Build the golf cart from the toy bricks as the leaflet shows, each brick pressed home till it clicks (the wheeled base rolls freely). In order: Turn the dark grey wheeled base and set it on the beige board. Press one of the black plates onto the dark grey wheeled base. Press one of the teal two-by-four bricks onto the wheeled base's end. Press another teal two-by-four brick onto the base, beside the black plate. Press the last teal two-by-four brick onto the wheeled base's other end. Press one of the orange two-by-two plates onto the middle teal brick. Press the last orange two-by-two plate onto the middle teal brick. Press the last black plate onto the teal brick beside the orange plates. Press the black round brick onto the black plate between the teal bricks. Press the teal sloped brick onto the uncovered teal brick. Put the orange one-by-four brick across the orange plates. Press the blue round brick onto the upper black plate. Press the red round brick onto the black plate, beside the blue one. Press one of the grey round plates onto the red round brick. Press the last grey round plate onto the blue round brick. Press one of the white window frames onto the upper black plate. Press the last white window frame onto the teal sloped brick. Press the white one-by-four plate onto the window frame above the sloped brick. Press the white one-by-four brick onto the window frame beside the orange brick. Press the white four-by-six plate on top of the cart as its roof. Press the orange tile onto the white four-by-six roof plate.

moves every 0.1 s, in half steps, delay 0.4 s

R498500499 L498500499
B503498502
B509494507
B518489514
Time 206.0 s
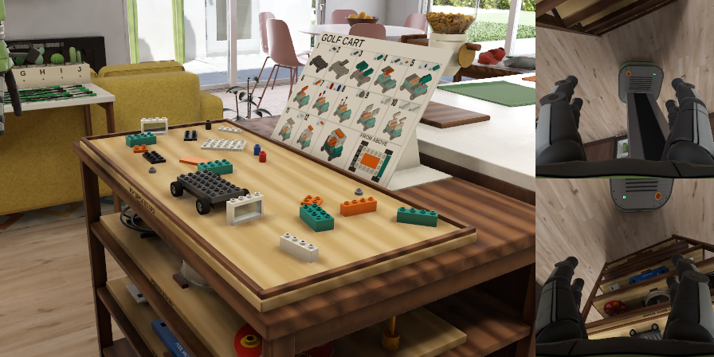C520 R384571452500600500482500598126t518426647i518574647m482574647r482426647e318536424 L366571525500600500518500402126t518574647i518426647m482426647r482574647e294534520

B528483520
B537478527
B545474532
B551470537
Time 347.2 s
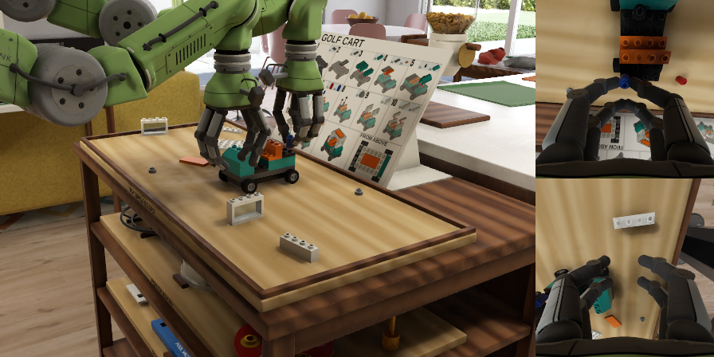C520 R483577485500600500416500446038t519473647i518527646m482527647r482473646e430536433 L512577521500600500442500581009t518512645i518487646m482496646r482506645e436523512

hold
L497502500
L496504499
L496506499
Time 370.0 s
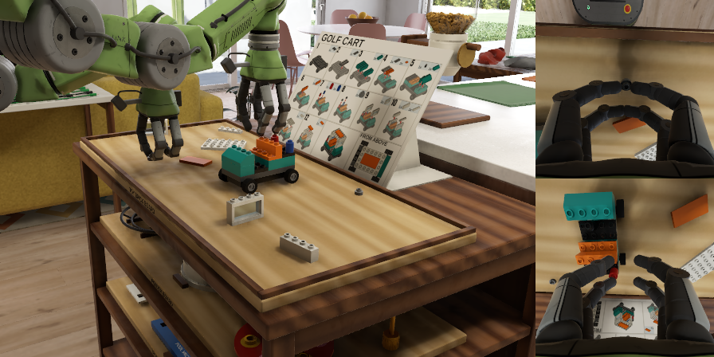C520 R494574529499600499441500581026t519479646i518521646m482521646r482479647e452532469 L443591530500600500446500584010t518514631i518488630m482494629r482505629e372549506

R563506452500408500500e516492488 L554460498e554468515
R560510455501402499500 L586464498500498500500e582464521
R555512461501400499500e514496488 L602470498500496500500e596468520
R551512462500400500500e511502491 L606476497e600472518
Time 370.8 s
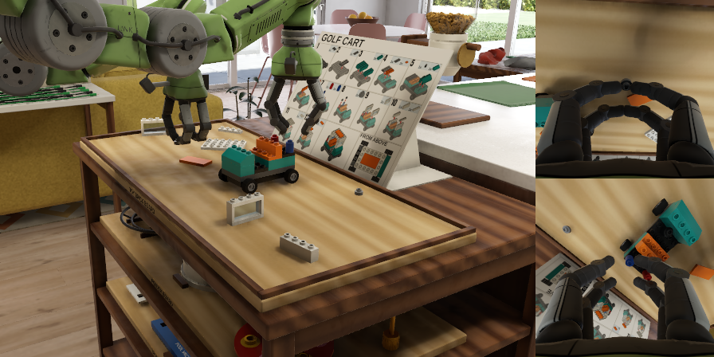C520 R513572516500600499400500498026t519479646i518521646m482521646r482479647e460526463 L462582530499600500445500583010t518514631i518488630m482494629r482505629e394540511

R558516455500402500500e530454485 L602478498500496497500e556478508
R559520456500410500500 L595482500e585456510
R545522465501436499500 L572494498500498497500e564456507
R526528478501464499500 L544506500
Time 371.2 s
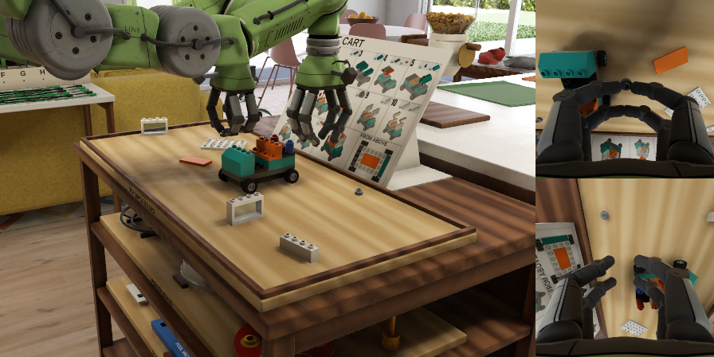C520 R522574510500600500421500439026t519479646i518521646m482521646r482479647e464525460 L482578530498600500443499582010t518514631i518488630m482494629r482505629e410535514

R509514490501484499500 L516508501
L501500501
R494496500
hold
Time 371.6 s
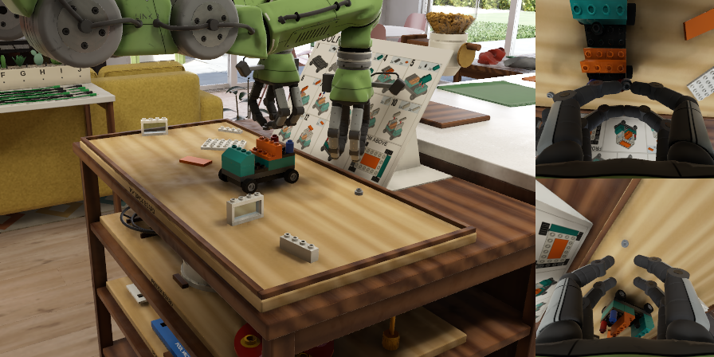C520 R535579501499600500474500403026t519479646i518521646m482521646r482479647e471519457 L503576529498600500441499581010t518514631i518488630m482494629r482505629e429524515

L497500500
hold
L497500500
R496498502 L496500502
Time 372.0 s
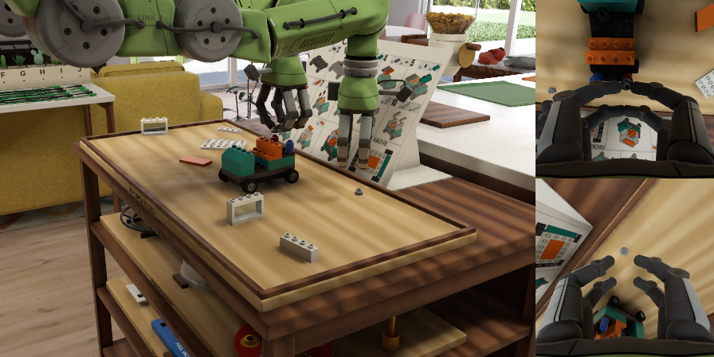C520 R536580500500600500479500402026t519479646i518521646m482521646r482479647e472519457 L505576529500600500441500581010t518514631i518488630m482494629r482505629e429524515

hold
hold
hold
hold
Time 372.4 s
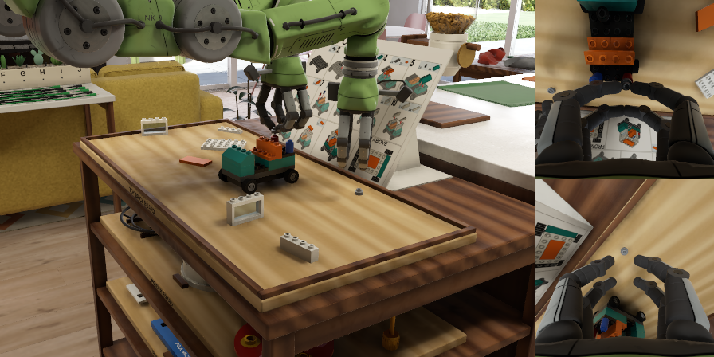C520 R536581500500600500479500402026t519479646i518521646m482521646r482479647e472519457 L505576529500600500441500581010t518514631i518488630m482494629r482505629e429524515

Rt500498501i500503501m500503501r500498500
Rt500485504i500515504m500516504r500485503
Rt500467505i500534505m500534505r500466504
Rt500458501i500544500m500546500r500454500
Rt500464497i500540496m500539496r500460496
Rt500477495r500476495
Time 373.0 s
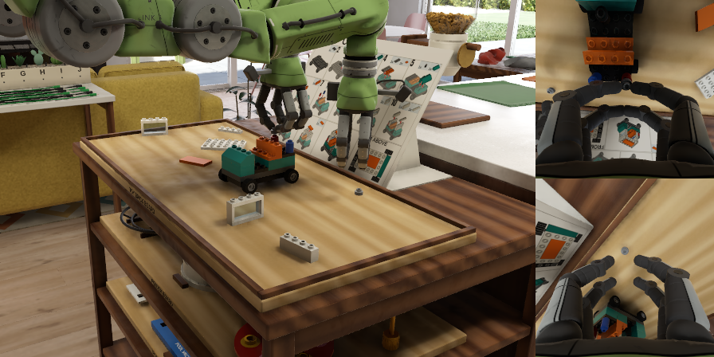C520 R536581500500600500478500402028t519478647i518522647m482522647r482478647e471519457 L505577530500600500441500581010t518514631i518488630m482494629r482505629e429525516

Rt500488497
Rt500494498
Lm500507495r500493495
R497492500t500509500i500496500m500496500r500504500 Li500510495m500508496r500492496
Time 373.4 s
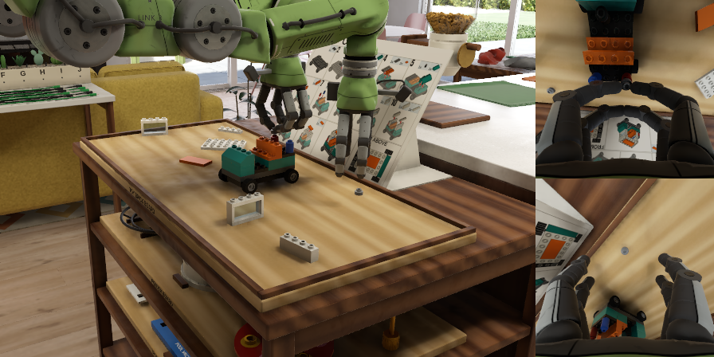C520 R536581500500600500478500402118t519433649i518567649m482568649r482432649e471519457 L505577530500600500441500581010t518514631i518488630m482494629r482505629e429525516

R496472499t500514500i500491500m500490500r500509500 L497500503500498500500
R496462499i500489500m500488500r500511500 L497502503
R496482499t500509500i500489500m500489500r500511500 L497504500
R497516500t500506500i500489500m500489500r500511500 L499502499
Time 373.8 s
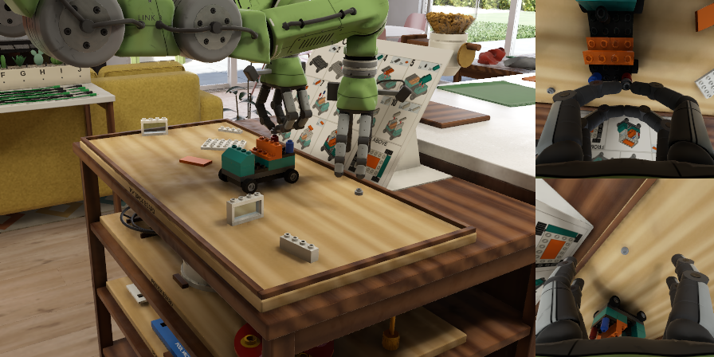C520 R536581500500600500478500402126t519425647i518574647m482573647r482426647e471519457 L505577530500600500441500581010t518514631i518488630m482494629r482505629e429525516

R497556500t500505500i500489500m500489500r500511500 L496502502
R499578499t500505500i500489500m500489500r500511500
R497572497t500505500i500489500m500489499r500511500 L496502502
R497548500t500507500i500489497m500488495r500511497 L497504500
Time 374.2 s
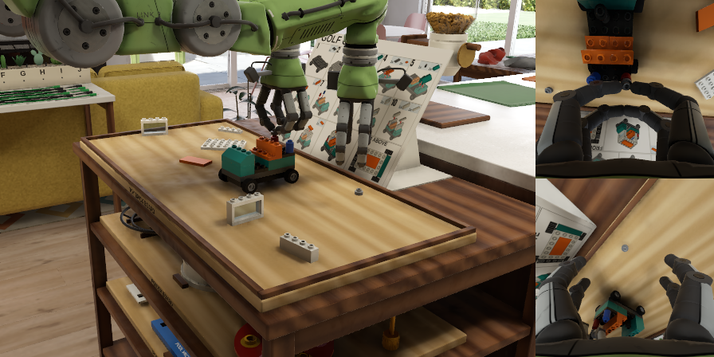C520 R536577500500600500478500402105t519440647i518561647m482560647r482439647e471518457 L505577530500600500441500580010t518514631i518489630m482494630r482505630e429525516

R497522500t500508500i500489493m500488490r500511492 L496506499
Rt500508499i500488487m500487485r500512486 L496508499
R496500499t500509495i500489486m500489488r500511486
Rt500509492i500490490m500497493r500509491
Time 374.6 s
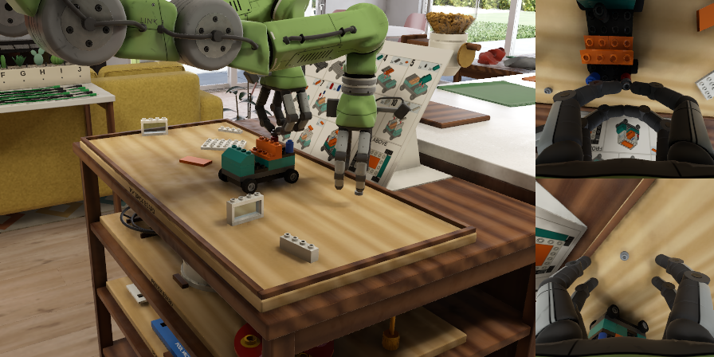C520 R536590500499600500478500402087t519446647i518550647m482548647r482451647e472522457 L505578530500600500441500580010t518514631i518488630m482494630r482505630e429525516

Rt500509489i500497495m500497498r500504496
Rt500512488i500497499m500498500r500503499
Rt500509494i500498499m500498499
Rt500506502i500490497m500491497r500510497
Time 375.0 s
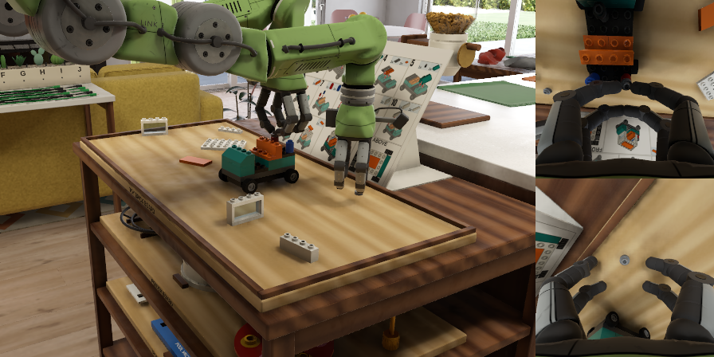C520 R536593500500600500478500402062t519456646i518534635m482532633r482466635e472524457 L505578530500600500441500581010t518514631i518488630m482494630r482505630e429525516

Rt500494505i500499500m500499500r500501500
Rt500498498
Rt500501494
Rt500505494 L496502499t500497499i500505498m500504498r500496498
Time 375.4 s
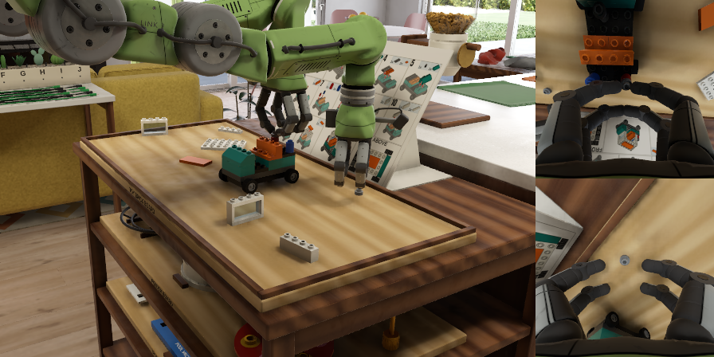C520 R536593500500600500478500402043t519470632i518529631m482529631r482471631e472524457 L505578530500600500441500581010t518514630i518488631m482494630r482505630e429525516

Rt500502499i500497499m500497499r500503499 L496498499t500500501i500501500m500501500r500499500
Rt500508497i500487495m500487495r500513495 L496496499t500501500i500499500m500499500r500501500
Rt500501500i500501500m500501500r500499500 L497496500t500502500i500498500m500498500r500502500
Lt500503499i500497499m500498499r500502499
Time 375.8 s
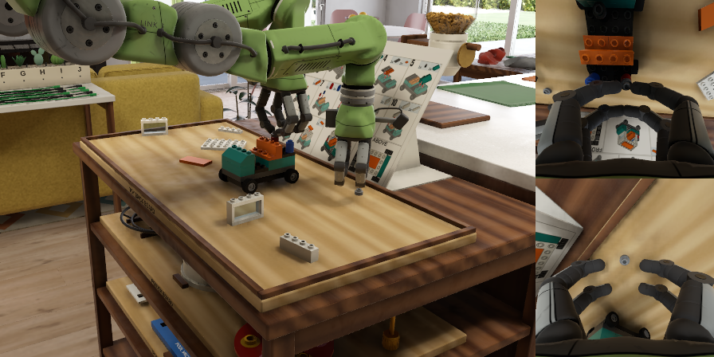C520 R536593500500600500478500402042t519468633i518527630m482527631r482473630e472524457 L505578530500600500441500581010t518514630i518488631m482494630r482505630e429525516

Lt500506500i500493500m500490500r500511500
L496492499t500507500i500492500m500488500r500513500
L496486499t500504500
L497484500m500494500
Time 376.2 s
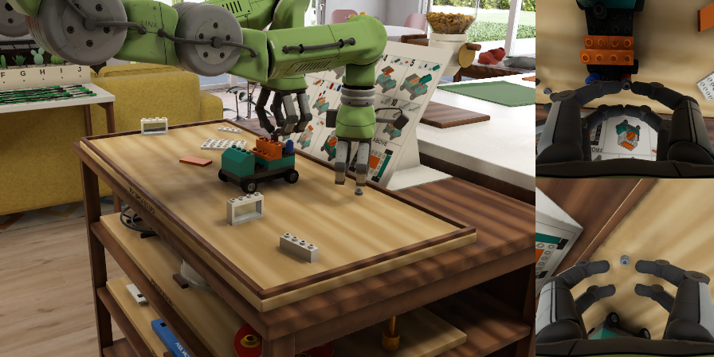C520 R536593500500600500478500402029t519475630i518520628m482520628r482480628e472524457 L505578530500600500441500580011t518515631i518488631m482492630r482507630e429525516

Lr500503500
hold
hold
hold
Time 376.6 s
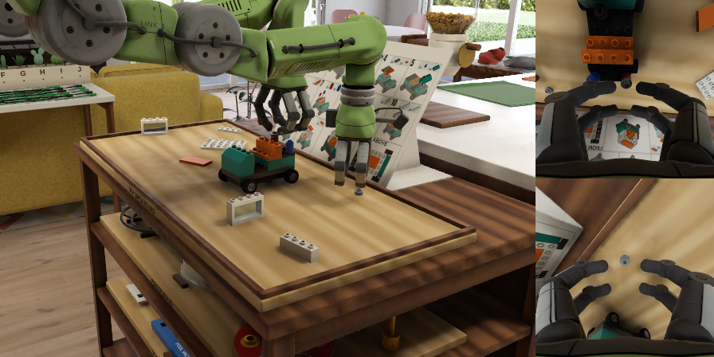C520 R536593500500600500478500402039t519472631i518528630m482528630r482472630e472524457 L505577530500600500441500580025t518522631i518481631m482482630r482518630e429525516

hold
hold
L494496500
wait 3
R496500499t500505500i500495500m500495500r500505500 L497496500
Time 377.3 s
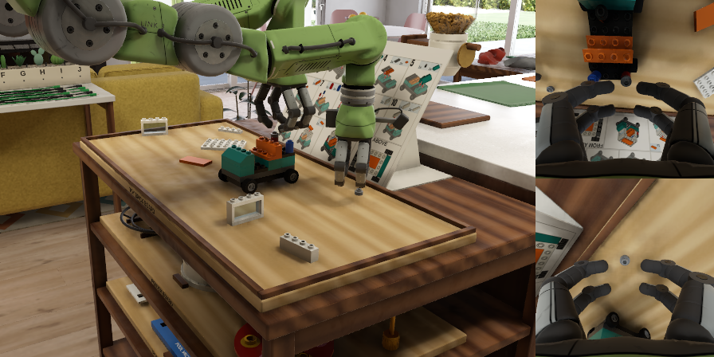C520 R536593500500600500478500402039t519472631i518528630m482528630r482472630e472524457 L505576530500600500441500580026t518521630i518479631m482480630r482521630e429524516

R494504500 L494494500500498500500
R492510500m500495500 L482494514500496500500
R492514500t500502500i500496500m500496500r500504500 L464496530500492500500
R492516500t500502500 L444498546500484500500
R494516500t500499500i500500501m500499500r500500501 L430498561500478500500
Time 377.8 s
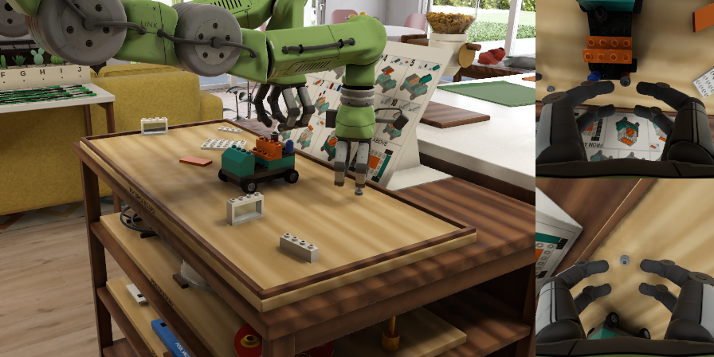C520 R536593500500600500478500402033t519476631i518525630m482525630r482475630e471524457 L504575530500600500440500580026t518521630i518479631m482480630r482521630e429524516

R496514502t500500499i500496499m500496499r500504499 L424498568500472500500
R497510500t500501500i500499500m500499500r500501500 L421498571500468500500
Rt500502499i500497499m500497499r500503499 L420500570500464503500
Rt500501500i500501500m500501500r500499500 L420500570500462503500
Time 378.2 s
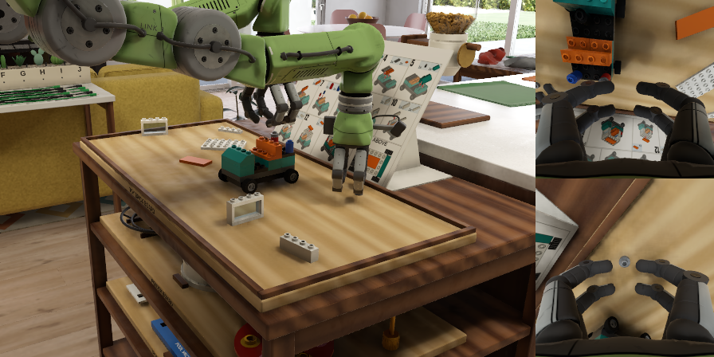C520 R535597500500600500478500402027t519478631i518521630m482521630r482479630e471525457 L496575537500600500434500575026t518521630i518479631m482480630r482521630e424527518

L422498570500460503500
Rm500502501 L422498570500460503500
Re503500503 L421498571501458501500e460500520
Re503502503 L421500571500458500500e460496520
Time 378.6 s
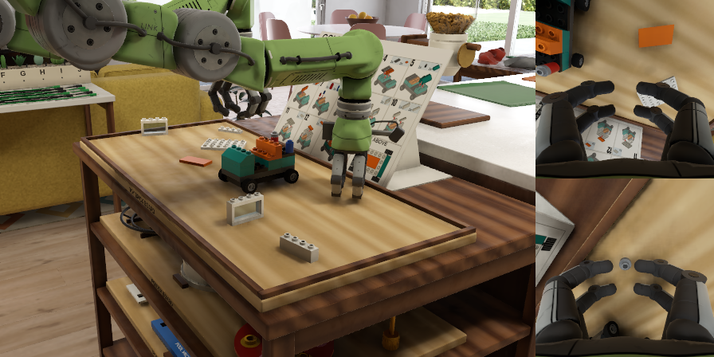C520 R535599501500600500478500402025t519479630i518520630m482519630r482480630e471526457 L478575554501600500416501554026t518521630i518479631m482480630r482521630e409534524

Re503502503 L422498570500458500500e464496521
L421498569500458503500
L421498569500460503500
L424498568501464501500
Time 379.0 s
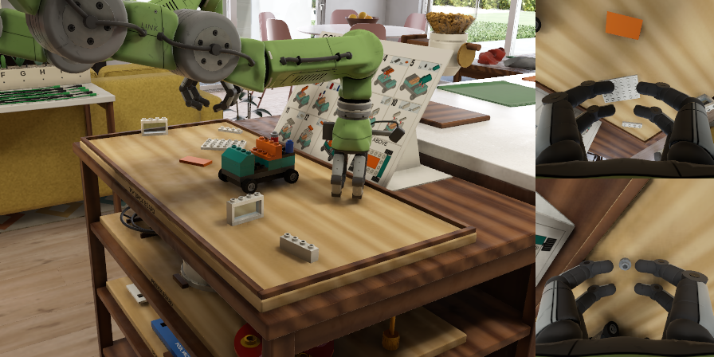C520 R535599501500600500478500402026t519479630i518521630m482521631r482479630e471526457 L464574568501600500405501530026t518521630i518479631m482480630r482521630e402535527

L424498568501466501500
L422498567501468501500
L425500567500472500500
L429504563500478500500
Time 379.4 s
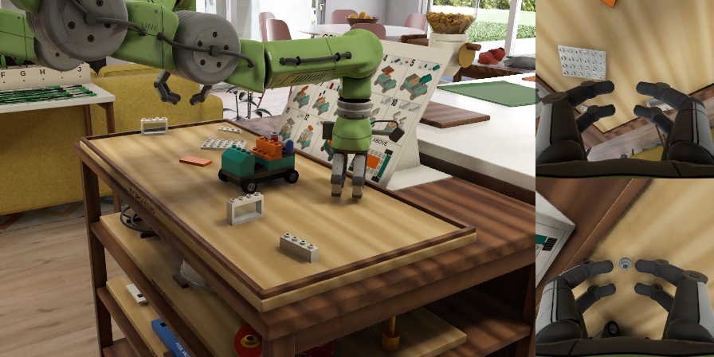C520 R535599501500600500478500402026t519479630i518521630m482521631r482479630e471527457 L445574584500600500400500497026t518521630i518479631m482480630r482521630e393535532

Re503500503 L448514545501486501500e485496519
L469520525501492501500
L485516508
hold
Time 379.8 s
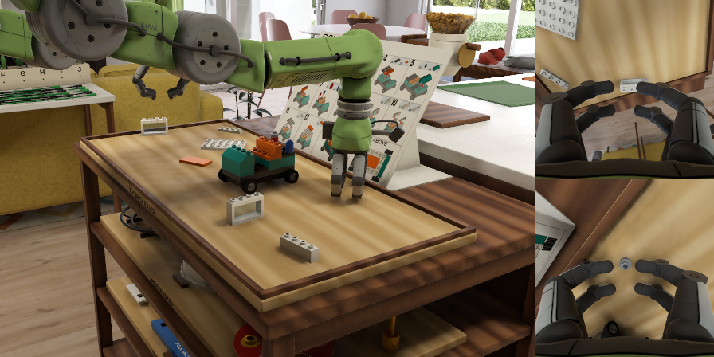C520 R535599501500600500478500402026t519479630i518521630m482521631r482479630e471527457 L431575597501600499402501478026t518521630i518479631m482480630r482521630e389536537

L500498497
hold
hold
hold
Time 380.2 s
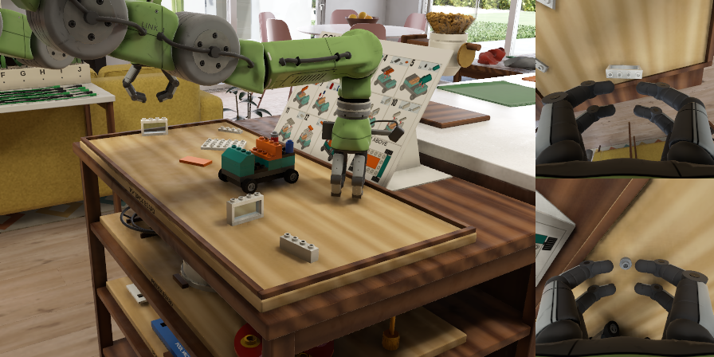C520 R535599501500600500478500402026t519479630i518521630m482521631r482479630e471527457 L425578603500600499404500473026t518521630i518479631m482480630r482521630e386536539

R498498496
L501498496
hold
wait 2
Lt500502502i500498502m500497502r500502502
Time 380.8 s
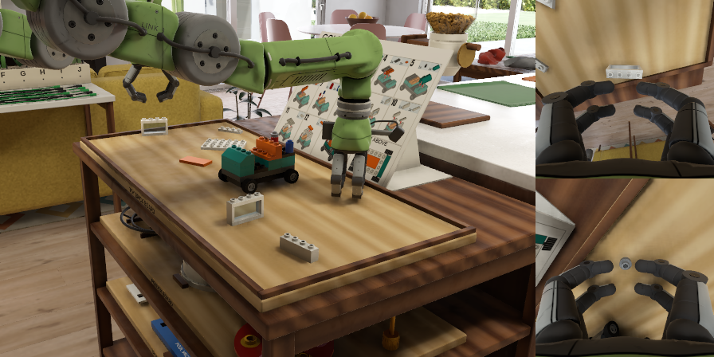C520 R535599501500600500478500402026t519479630i518521630m482521631r482479630e471527457 L426578603500600500404500473026t518521630i518479631m482480630r482521630e386536539

Lt500512511i500487511m500486511r500513511
Lt500531517i500468517m500467517r500532517
Lt500543514i500459514m500459515r500541515
Lt500535506i500464506m500464507r500537507
Lt500524500i500474500m500475500r500525500
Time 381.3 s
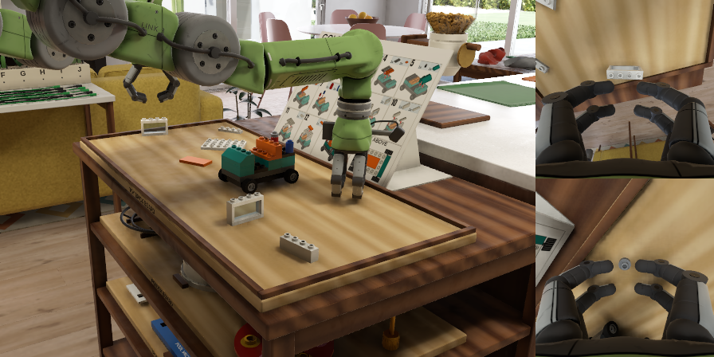C520 R535599501500600500478500402026t519479630i518521630m482521631r482479630e471527457 L426578602500600500404500473029t518523632i518478632m482478631r482522631e386536539

Lt500511498r500513498
Li500494499
hold
Rt500506500i500496500m500495500r500505500 L497502497t500492500i500506500m500505500r500495500
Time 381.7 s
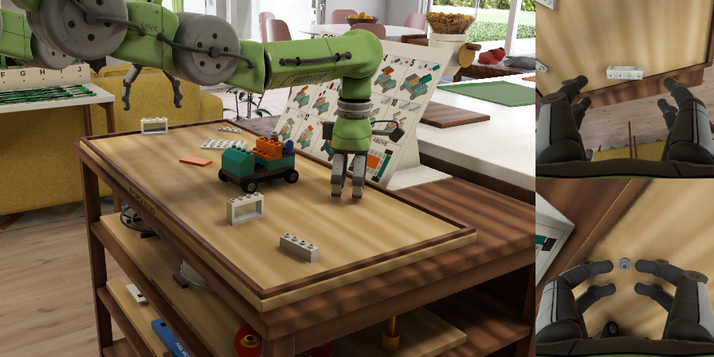C520 R535599501500600500478500402026t519479630i518521630m482521631r482479630e471527457 L426578602500600500404500474114t518566648i518436648m482435648r482565648e386536539

R497500497 L497512497t500486500i500511500m500511500r500489500
Ri500496500m500495500 L499520499i500511500m500511500r500489500
Rt500503500i500496500m500495500r500505500 L500520497t500492499i500510499m500510499r500490499
Ri500496500m500495500r500505500 L500516497t500500501i500499500m500501500r500499500
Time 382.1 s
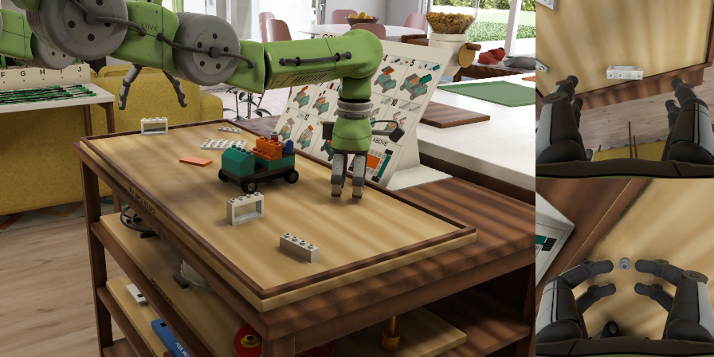C520 R535599501500600500478500402026t519479630i518521630m482521631r482479630e471527457 L426578602500600500404500474126t518574646i518426647m482426647r482574647e386536539

Rt500502500i500496500m500495500 Lt500501501i500505501m500506501r500494501
Rt500503500i500495500m500495500r500505500 L499500499t500503500i500503500m500503500r500497500
Rt500498500i500501500m500495500r500505500 Lt500499499i500503499
Rm500495500 Lt500496499i500502499
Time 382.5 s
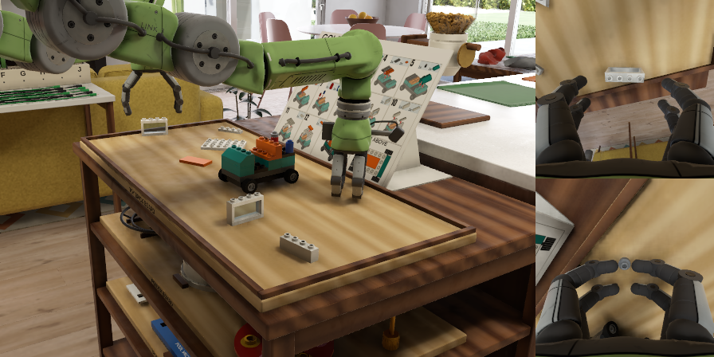C520 R535599501500600500478500402014t519485630i518515630m482514630r482486630e471527457 L426583602500600500404500473103t518559647i518440647m482440647r482560647e386538539

Rm500495500r500505500 Lt500496500i500502500m500502500r500497500
Rt500501500i500499500m500498500r500502500 Lt500493501i500510501m500510501r500490501
Rt500504499i500496498m500497498r500503498 Lt500501500i500501500m500501500r500499500
Rt500507498i500492497m500494496r500506496 Lt500501500i500498500m500498500r500503500
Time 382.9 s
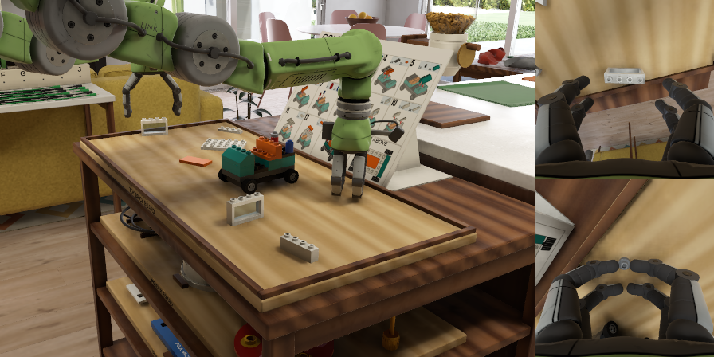C520 R535599501500600500478500402013t519485631i518514631m482509631r482491630e471527457 L426583602500600500404500474102t518561647i518442647m482443647r482557647e386539539

Rt500508496i500490495m500491494r500509494 Lt500502499i500495499m500495499r500506499
R498496496t500506497m500492495r500508495
R498490496t500506497i500490496r500508496
R499476499
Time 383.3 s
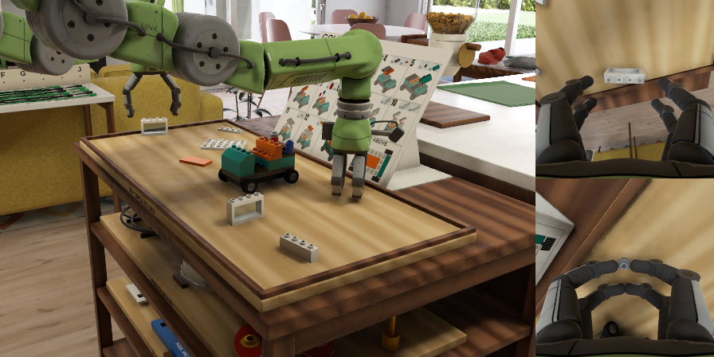C520 R535599501500600500478500402011t519486630i518514630m482506630r482493630e471527457 L426583602500600500404500474095t518557647i518446647m482446647r482553647e386539539

R497460500
R490448505500522500500
R479442514500556500500
R473446521500584500500
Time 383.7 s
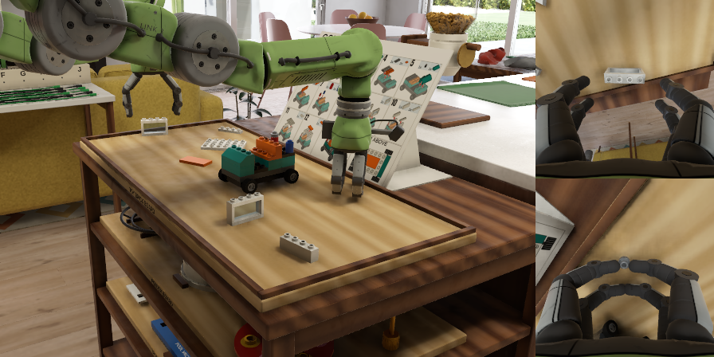C520 R535598500500600500479500402010t519487630i518513630m482506629r482494629e471527457 L426583602500600500404500473098t518557646i518443647m482444647r482557647e386539539

R467458524499596501500
R467470524499600501500
R469478525499600501500
R469482525499600501500
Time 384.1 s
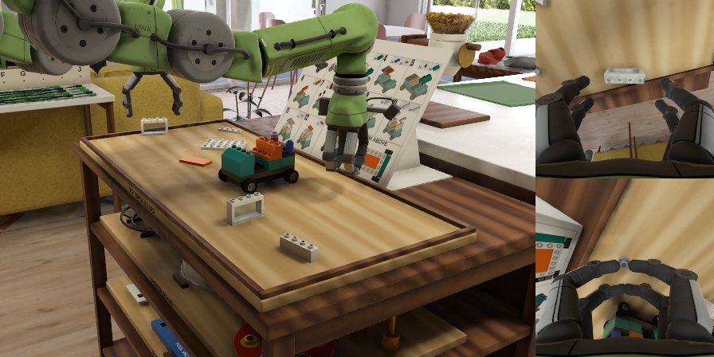C520 R531586503501600501446501416010t519487630i518513630m482506629r482494629e468526457 L426583602500600500404500473098t518557646i518443647m482444647r482557647e386539539

R467482524501600501500
R467482524501602501500
R467482524500602500500
R463480529500600500500
